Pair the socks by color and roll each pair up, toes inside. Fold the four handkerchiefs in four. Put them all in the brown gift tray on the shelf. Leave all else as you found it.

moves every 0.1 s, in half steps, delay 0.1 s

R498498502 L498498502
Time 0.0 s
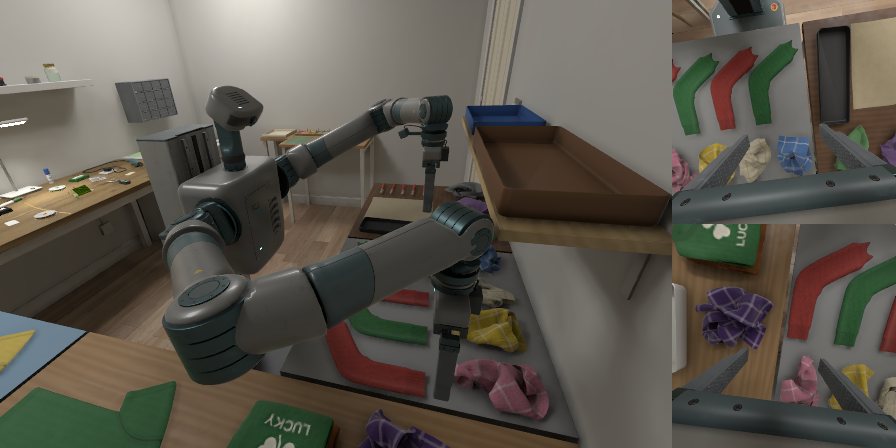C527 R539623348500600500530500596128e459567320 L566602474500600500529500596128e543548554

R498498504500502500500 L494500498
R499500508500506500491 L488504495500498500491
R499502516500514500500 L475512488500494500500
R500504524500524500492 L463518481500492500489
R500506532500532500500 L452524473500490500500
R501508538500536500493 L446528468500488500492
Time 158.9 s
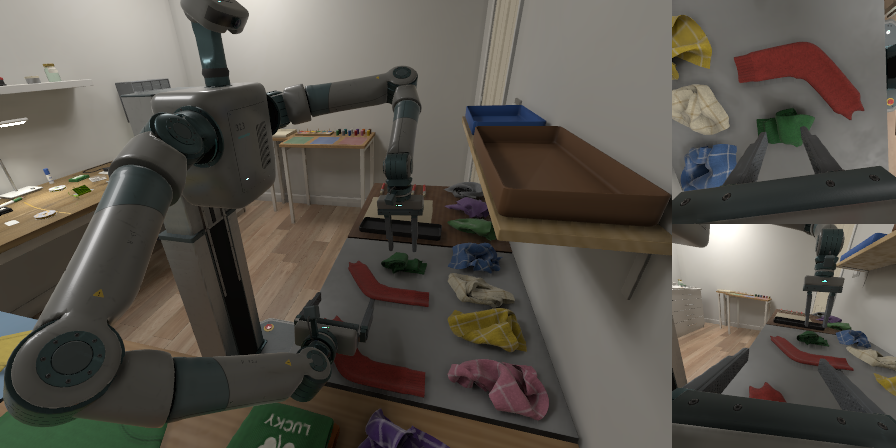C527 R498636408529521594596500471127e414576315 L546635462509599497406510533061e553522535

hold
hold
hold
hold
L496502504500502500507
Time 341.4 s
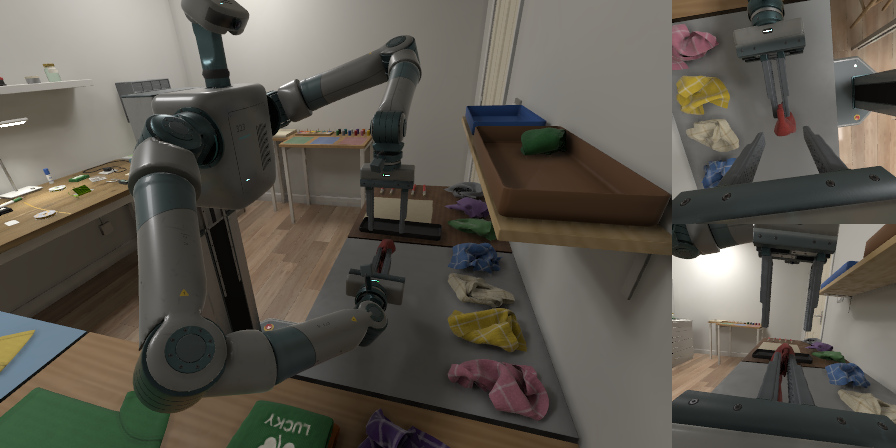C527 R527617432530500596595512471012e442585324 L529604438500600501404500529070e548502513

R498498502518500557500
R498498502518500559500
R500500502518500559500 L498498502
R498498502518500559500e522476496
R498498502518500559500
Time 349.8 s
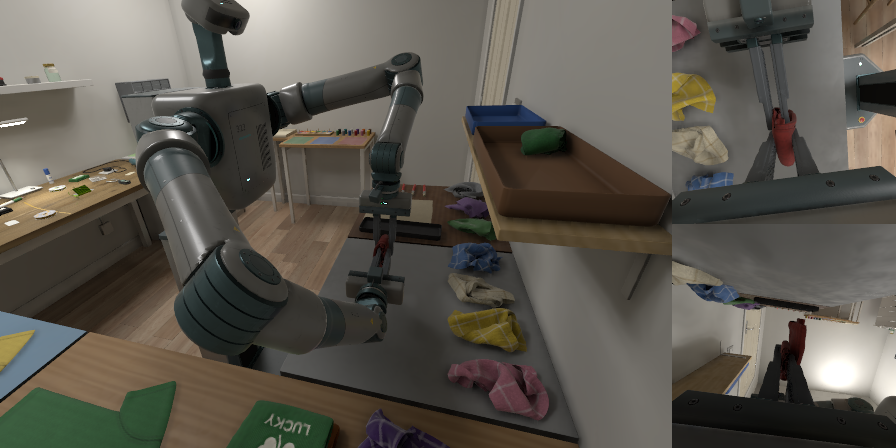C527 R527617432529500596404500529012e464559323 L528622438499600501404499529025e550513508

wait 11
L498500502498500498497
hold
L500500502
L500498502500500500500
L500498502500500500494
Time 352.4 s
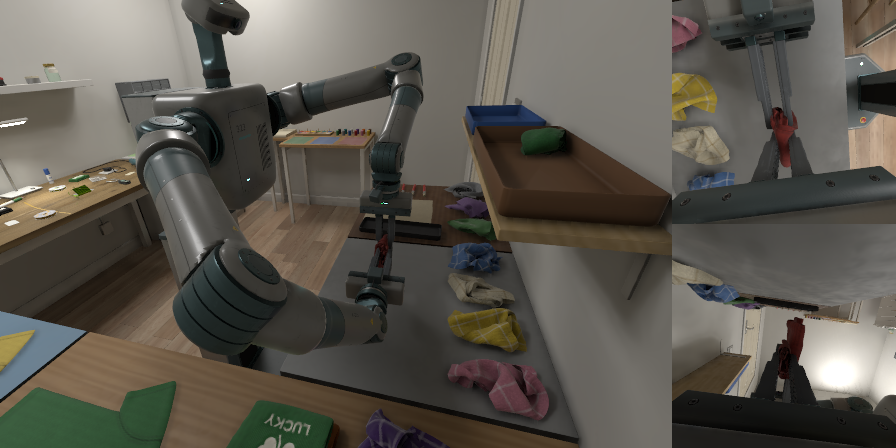C527 R526617430529500596404500529018e463558322 L528622438500600500404500529015e550513508

R490498475
hold
hold
hold
hold
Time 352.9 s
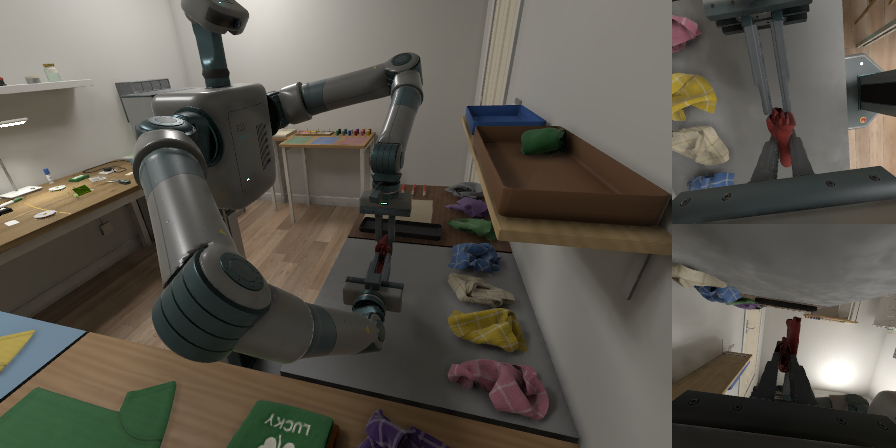C527 R525617426529500596404500529018e460558321 L528622438500600501404500529017e550513508

hold
hold
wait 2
R496498494498500496508 L500494506500502500500
R493496484497500492511 L503490508500504500500
R488496467495500484500 L507482514502508500500
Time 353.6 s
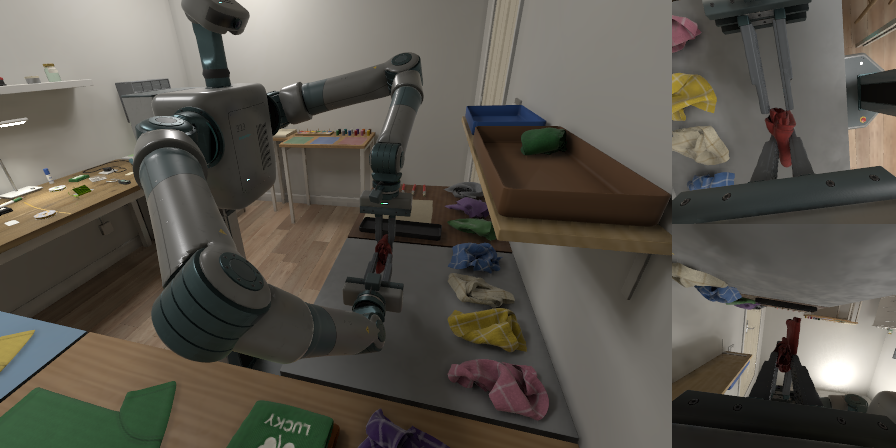C527 R525617425529500596404502529029e459558320 L528622438500600501405500530017e550513509

R485496455490500477503 L509474519502512502500
R482496447486500469500 L514464523504516502500
R482494447483498465504 L514458523504520502500
R485494457481498463500 L514452521506522502500
R489494465479496463503 L511450519506522502500
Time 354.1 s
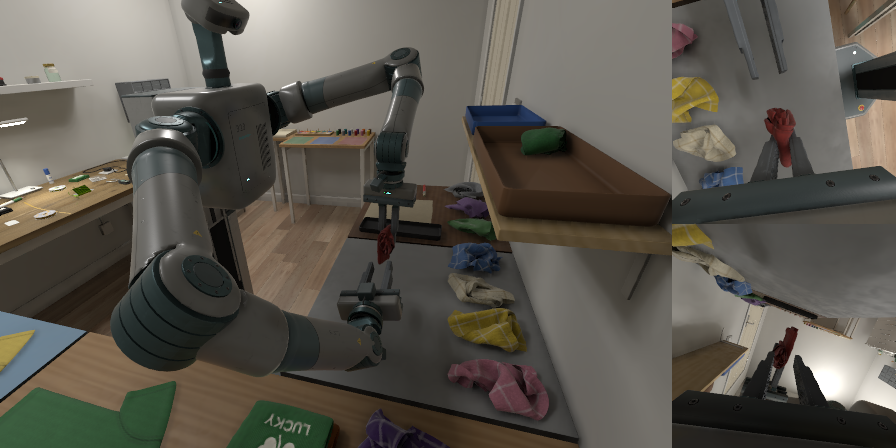C527 R522617415529502596407523527036e452556317 L531615442499600503409498540017e550510513

R492494471479496463500 L511452515506520502500
R492494473477496464503 L511452515506520502500
R492494473477496464500 L511452515506520502500
R492494474477496464504 L511450515506522502500
R492494474477494464500 L511450515506522502500e492474507
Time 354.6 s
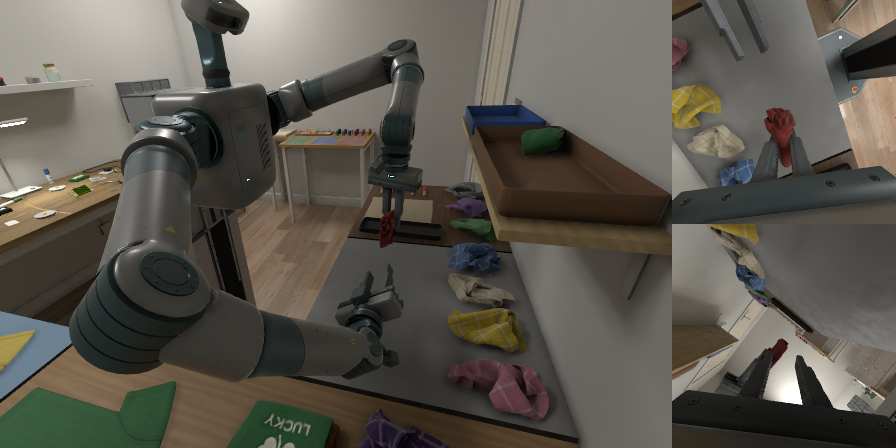C527 R520616407528511595418555517046e445552313 L534604445499600508417494556017e549503517

R492496474477494466503 L511450515508522501500
R494494472477496466500 L511452515508522501500
R494496474479496465503 L511450515506522500500
R494496476477494466500 L511450515506520500500
R497496480477490466504 L509448513506520500500
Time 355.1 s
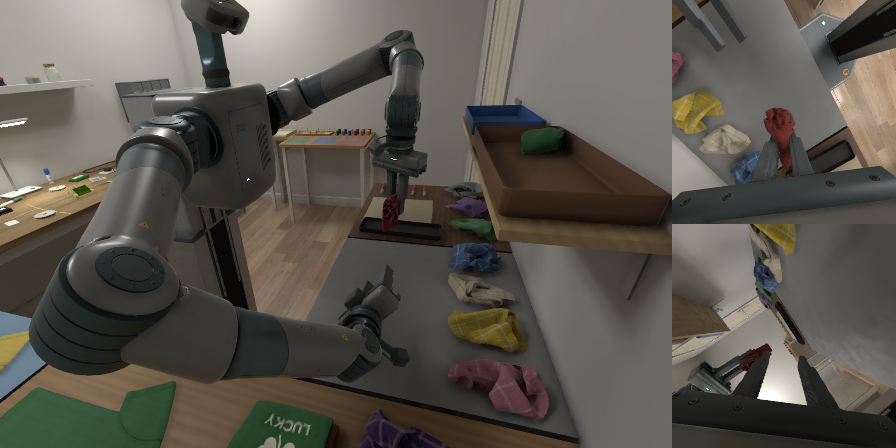C527 R519615401528520594436576503052e439549311 L537593448500599513428491568017e547497519

R501496484476488468500 L509448513506522500500
R503498486474486470505 L509446513506522498500
R503500486474486472500 L509446511506522498497
R503500488474486472504 L509444511506522498500e486470501
R503500488474484472500e512476501 L509444511506522498496e486470503
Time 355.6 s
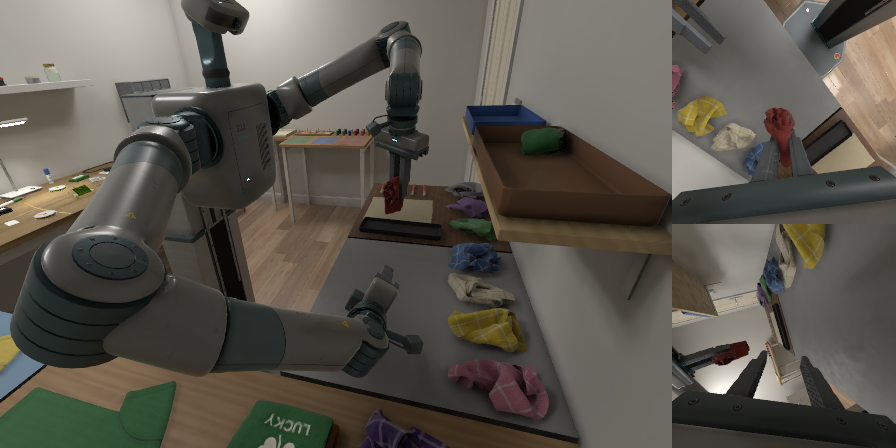C527 R519615397525531592456588482065e438545310 L539581450504598518440488579016e544491520

R505500490472484470504e512474501 L509444511506522498509e486472503
R505498490474484472500e510474501 L509448511504520498500e488476505
R504500494483490481500 L505464510e494486502
hold
L498496504502502500500
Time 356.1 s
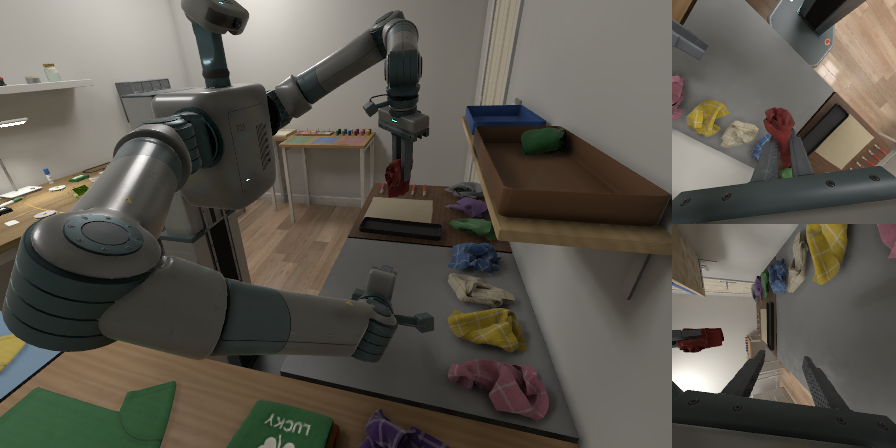C527 R520615395522541588475590464069e439540310 L541572452507598519450487585017e542486521

hold
hold
hold
hold
R498498502498498496519 L498494504500502500500
R500498500494496494517 L500486504500504500497
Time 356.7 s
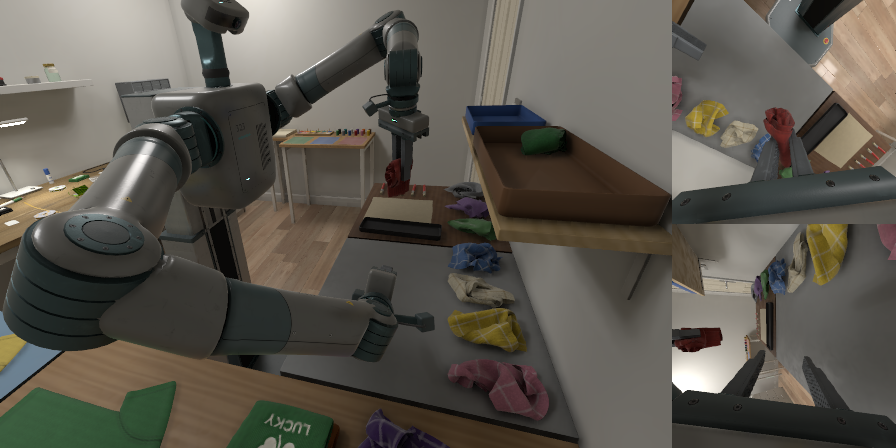C527 R520616395522541588475590464074e439540310 L541572452507598520450486586017e542486521

R502498496489494489500 L502476506502508498497
R502498494485492483497 L505466508502514498496
R501500492478488477500 L507456510504518498500
R503498490476486474500 L507448512504520498506
R503498490474484472500 L509446511506520498500
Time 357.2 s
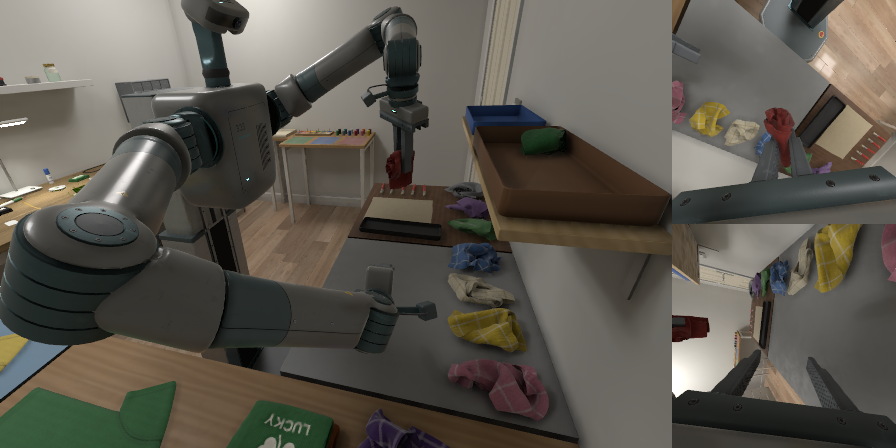C527 R521616393522549584490587452084e439537310 L542565453511597521459485590015e540483522

R505500490474484472500 L509446509504520498500
R505500490474482474500 L508446505504522498500
R505500492474480476503 L508444503504522498500e486476499
R508500493476476478500 L510444501504520498500
R508500495476474480503e523490506 L510442497504520498500
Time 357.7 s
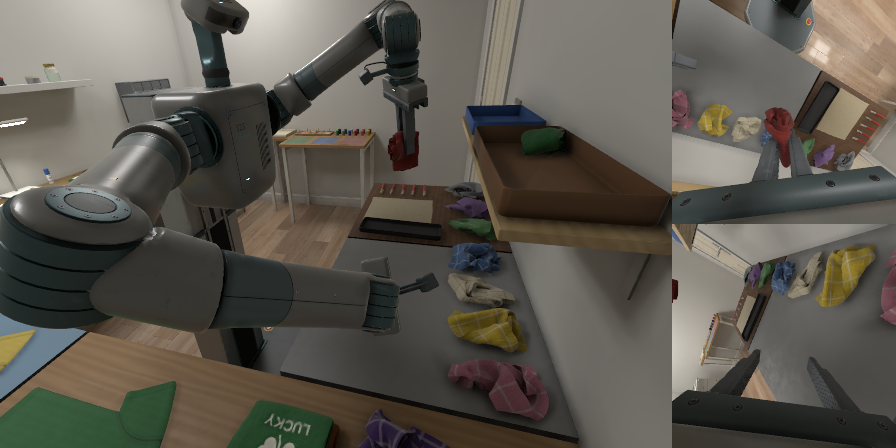C527 R522616390522559578512577438087e439534310 L544554454515596522472483594015e538479523

R510502497477472482500e529494508 L510444495504520496500
R510502497475472482504 L510444493504520496500
R510500497474472480500 L512442493504520496500
R508502497476472480503 L510444495502520498500
R510502499477472482500 L510444495502520498500
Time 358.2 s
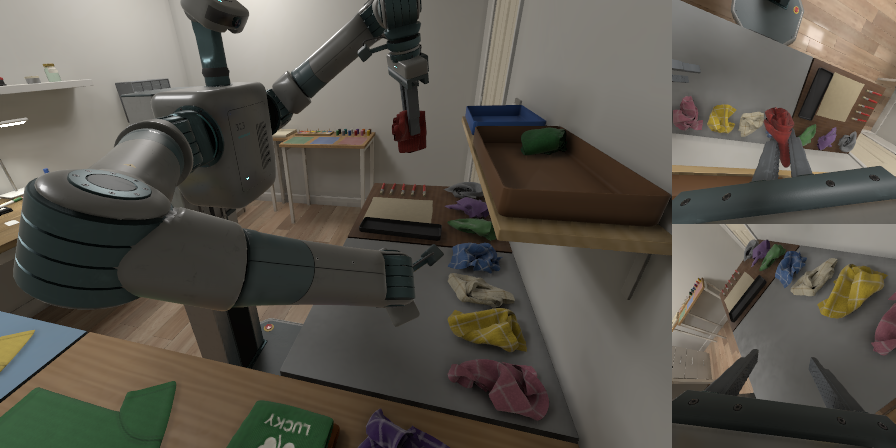C527 R525617389516571569540559430096e445530312 L547540452521595522487480597015e534473522

R510502497477472482504 L510444495504518498500e483482491
R510502497475472482500 L512444493504518498500e473470490
R508500497477472482504 L510444493504520498500e467462490
R508500497477472482500 L510442493502520496500e471466492
R510500497477472482503 L510444495502520496500e479476493
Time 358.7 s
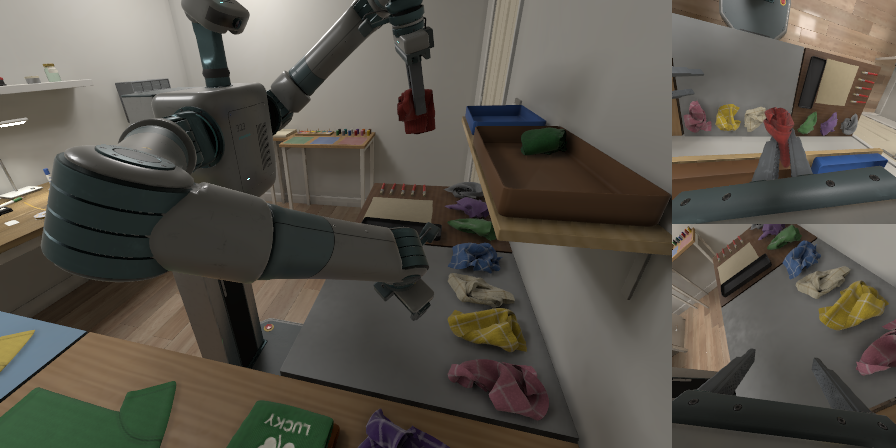C527 R527618388513580558562540433104e451525315 L550528450526594521501478598015e529466521

R510502497475472482500e521494509 L512444495502518496500e483484491
R510500497477474482500e517506507 L512448495502518498500e481480489
R506500500483482487500e508510503 L508464495502512498500e483484491
R502498500
L498494502
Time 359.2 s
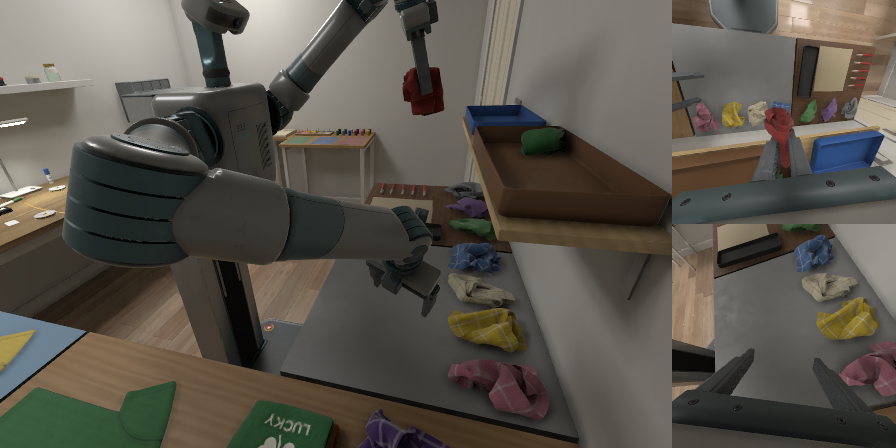C527 R529618387513587548577522440107e453525316 L552519448530594519511477597015e525462520

L498498504500502500500
hold
hold
hold
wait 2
R500498502498498498504 L500496502
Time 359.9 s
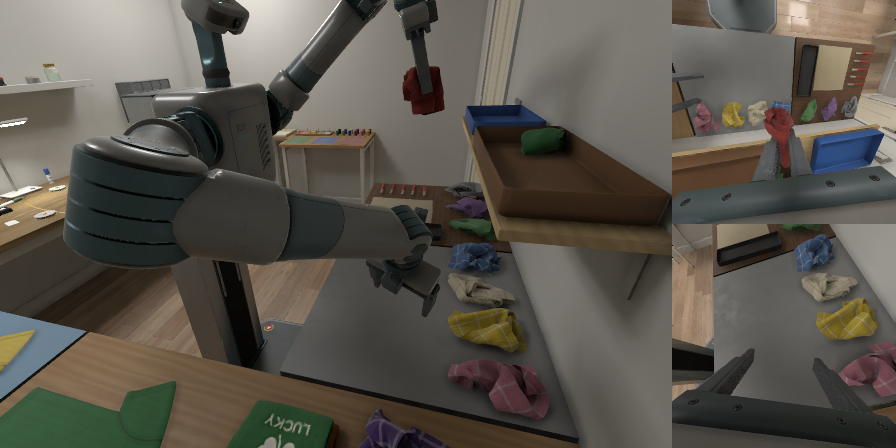C527 R529618387513587548576522439107e453525316 L552519448530594519512477596015e525462520

R504500502492488495500 L508486497500504500500
R508500499483478491503 L519476491500510500500
R510502499479472489500 L531476484502512500500
R512500499477470490503 L539482481502510498500
R514500501475468490500 L545490479500506498500
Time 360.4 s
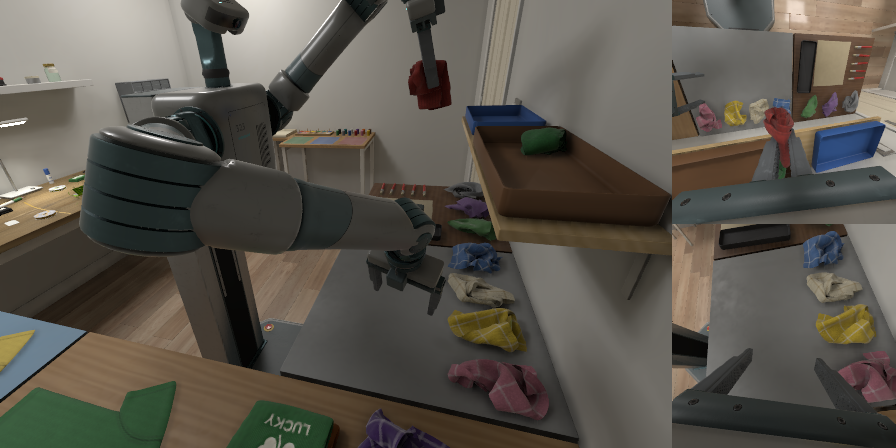C527 R531619386512591540586511450117e458522318 L557515445530594518517476596015e525463517

R514500499475468490503 L546494477500506498500
R514502501475468490500 L548496476500506500500
R514502499475468492500 L550494476500506498500
R512502499473466492500 L548494476500506498500
R514500499473466492505e536498522 L548494476500506498500e505516462
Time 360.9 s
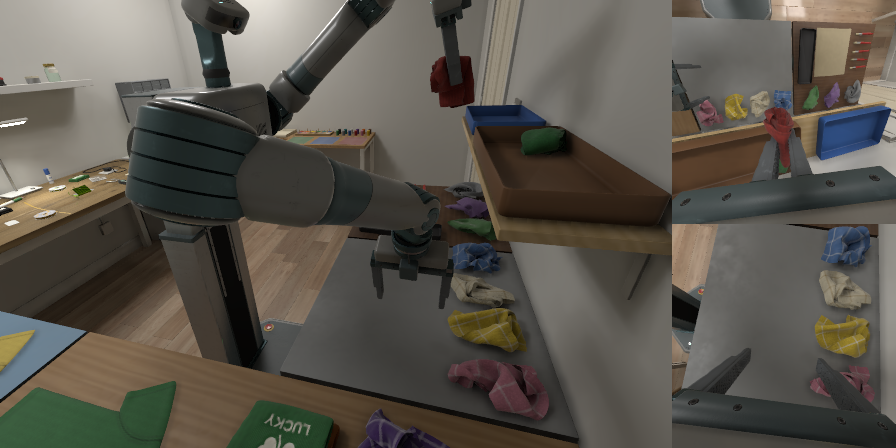C527 R535620386510596525596497472120e466518323 L568515439531593517520476595015e527466510

R512500501475468492500 L548496476498506500500e503516458
R514502501475468492500 L548494476498506498500e503518456
R514502501477468492500 L546498477500506498500e505524456
R514500501477466492503 L545500479500506498500e507524453
R514500501479466491500 L541506481500506500500
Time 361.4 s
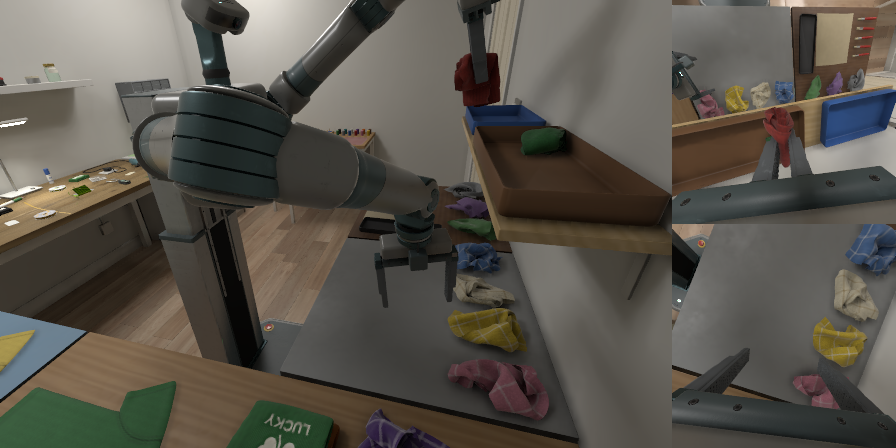C527 R538620385512599510599488499128e473516328 L579514433532593516524476594015e527470501

R516502501479466493500 L537510483
R516502501482464495500 L531516488500504502500
R516502503484462495500 L529520490
R516502503484462497500 L527524492500502502500
R516502503484462497500 L525524490500502502500
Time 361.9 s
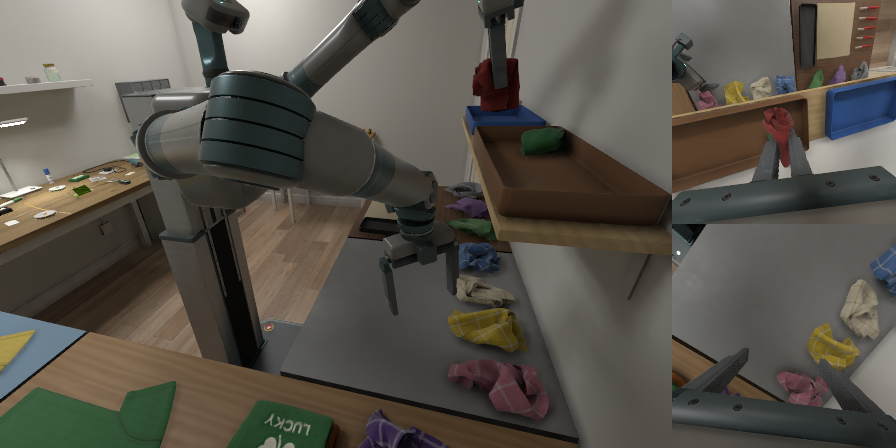C527 R542621385515599500595486529128e478515332 L587518430531594515527476593015e529475494

R516502503484462497500 L525524490500502502500
R516502503486462497500e519508515 L526524492500502502500
R514502503488466497500e512522505 L524522492502502502500
R514500503488470497500e510522503 L522518492502502502500
R510498501490478497500e510514505 L514514495
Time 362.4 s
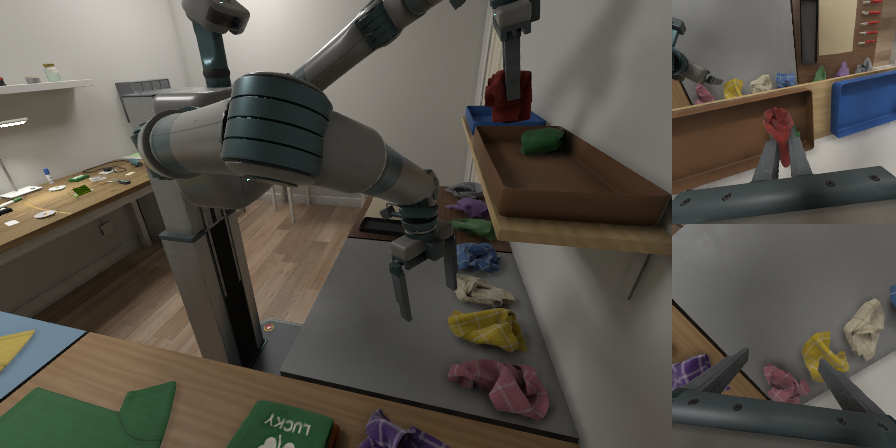C527 R546622385517598494583488555128e481516335 L593523427529594516528476593015e530481487

R506498502494484498500e511504509 L508510497
hold
R500498504
hold
hold
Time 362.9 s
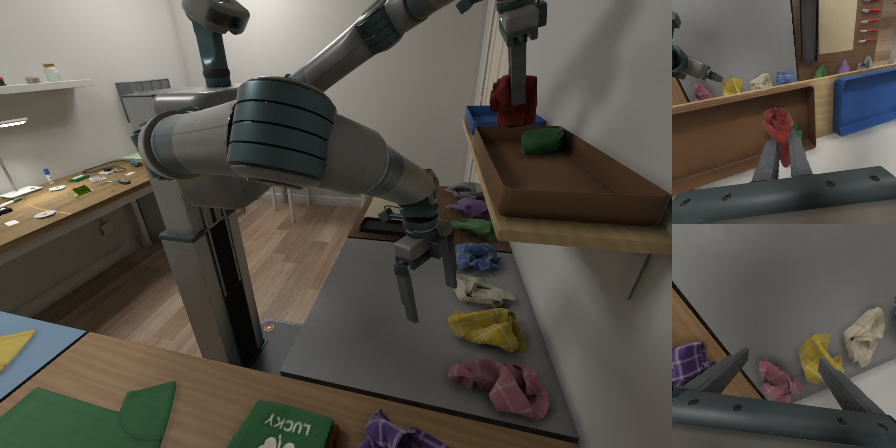C527 R547622385519598493578489561128e482516336 L595525427529594516528476593015e530482486

hold
hold
hold
hold
hold
hold
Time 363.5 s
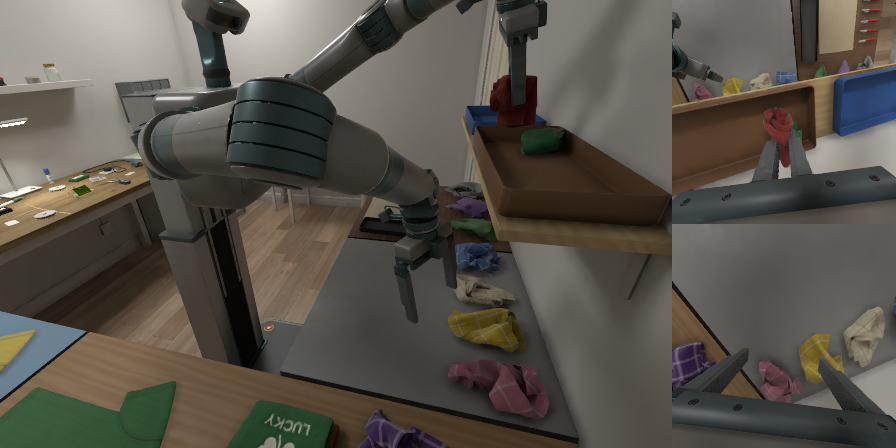C527 R547622385519598493579489561128e482516335 L595525426529594516528476593015e530482485

L498498504500502502500
hold
hold
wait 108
L496500504
L494504504
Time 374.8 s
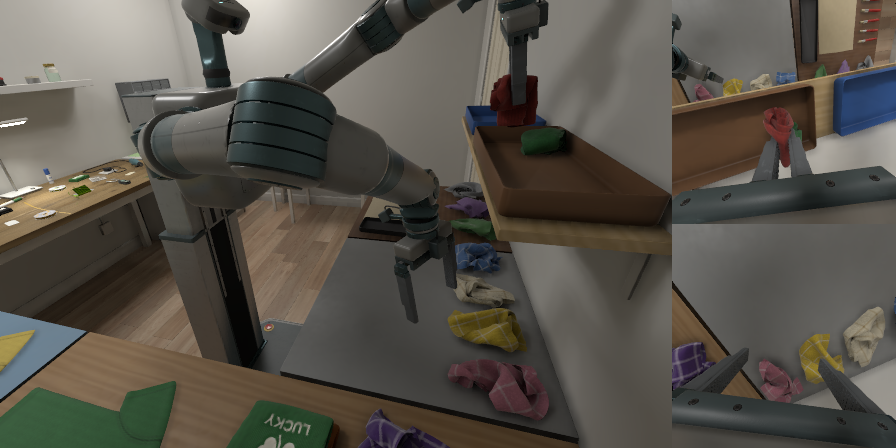C527 R547622385519598493579489561128e482516335 L595525426528595516529476593015e530483485

L492508505500500502500
L492512507
L494512506500498504500
L494512506
L492512505500500504500
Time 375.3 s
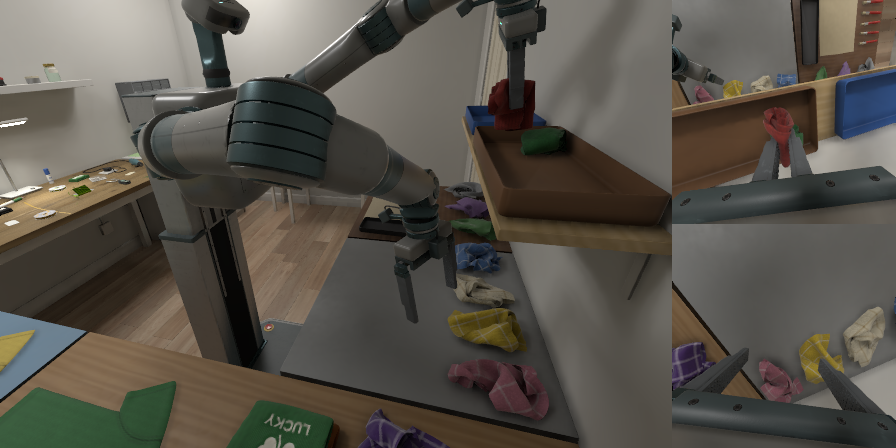C527 R547622385519598493579489561128e482516335 L594527427526595517529476593015e531484485

L492512505500500504500
L492512507500500504500
L494512506500500504500
L495512508
L497512510502500502500
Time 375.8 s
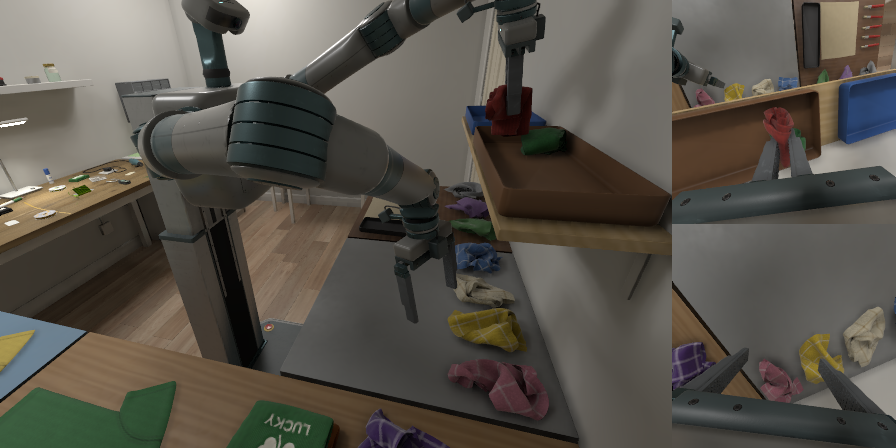C527 R547622385519598493579489561128e482516335 L593531427524596517529476593015e532485486

L497512510502500502500
L497512510
L497512510500500502500
L497510510500500502500
L497510510
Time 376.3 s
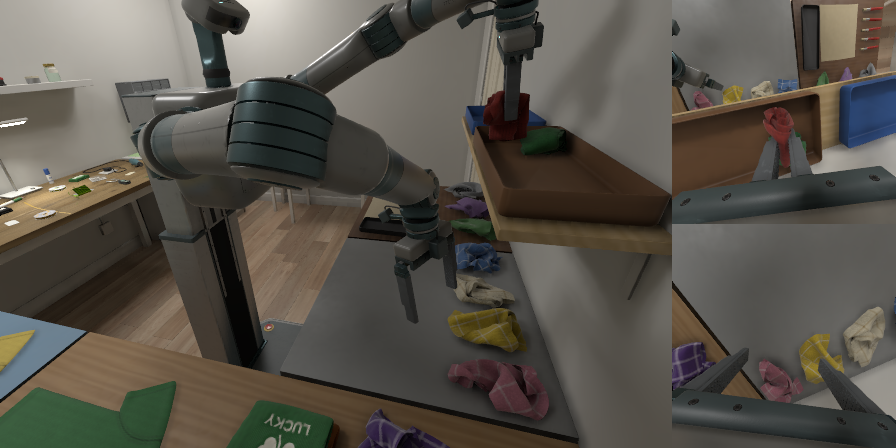C527 R547622385519598493579489561128e482516335 L593533428523596518529476593015e533486487

L499510510
L501510512502500500500
L503508514
L503508514
L501508514
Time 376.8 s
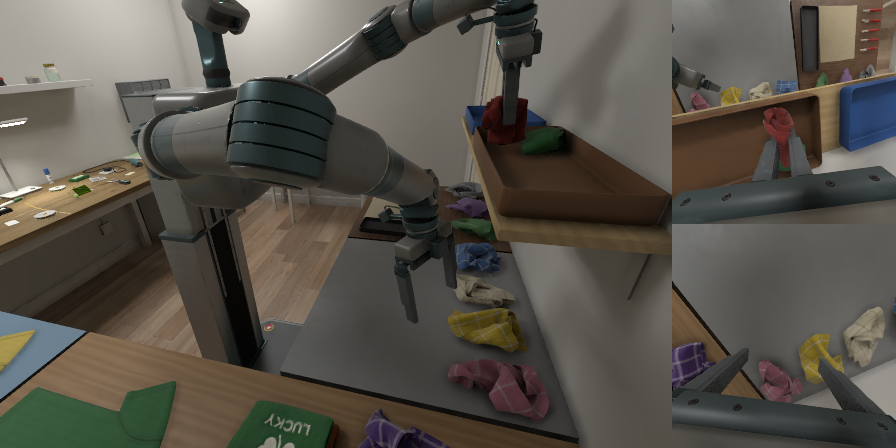C527 R547622385519598493579489561128e482516335 L594536430522596519529475592015e534487489

L501508514
L501506514502502500500
L503506514
L503508512
L503508514502500500500
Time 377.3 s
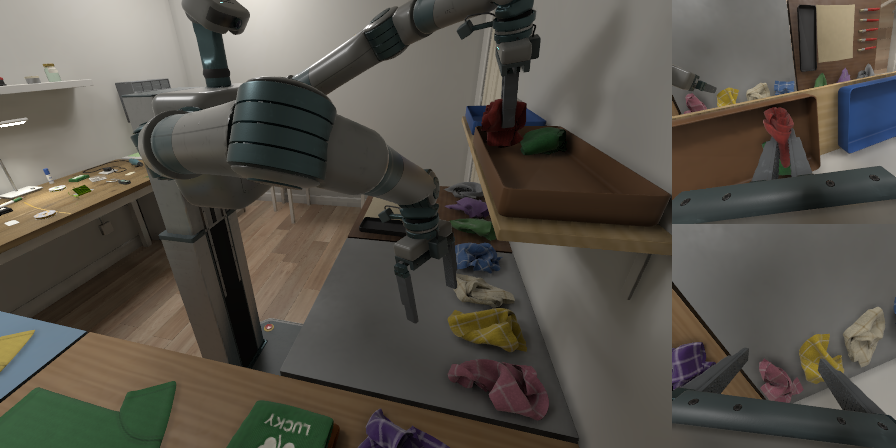C527 R547622385519598493579489561128e482516335 L595538432522595520529474592015e535487491

L503508514504500500500
L503506516
L503506514504500498500
L503506514
L501508514504500498500
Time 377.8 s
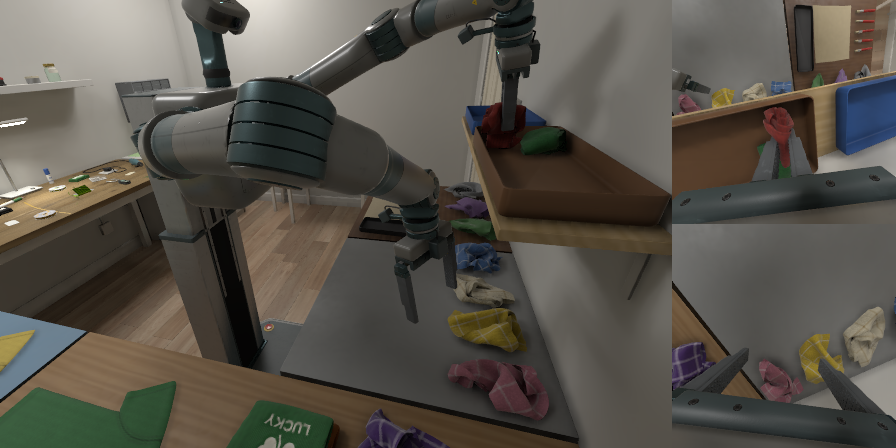C527 R547622385519598493579489561128e482516335 L596540435523595523528471591015e536488492

L501508514504500500500
L503508514506502500500
L503506514508502497500
L503506516508502497500
L503506516508500497500
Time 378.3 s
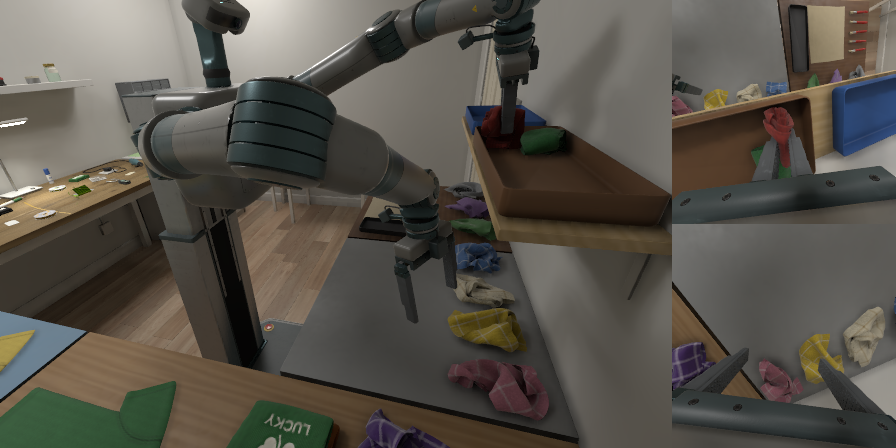C527 R547622385518598493579489561128e482516335 L597542437524593527529467590015e537489492

L505506516508500497500
L505506514510500495500
L503506514514500495500
L501508512518500495500
L501508508520500495500
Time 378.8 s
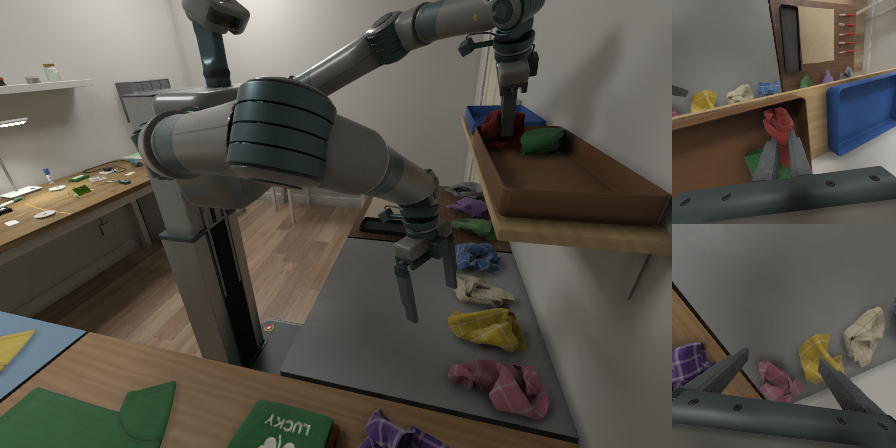C527 R547622385519598493579489561128e482516335 L598544440527590535527458587015e536490490

L498506500518502495500
L496504498518500493500
L494502496516500493500
L496502496516500495500
L496502496516502495500
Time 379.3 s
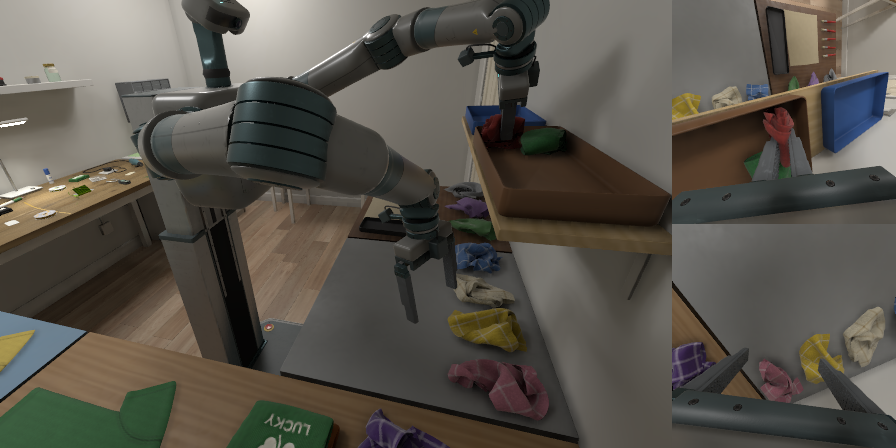C527 R547622385519598493579489561128e482516335 L598545439530583546525446581015e533493481

L496502496516500495500
L496502498514500495500
L496502500510500497500
L496500502
hold
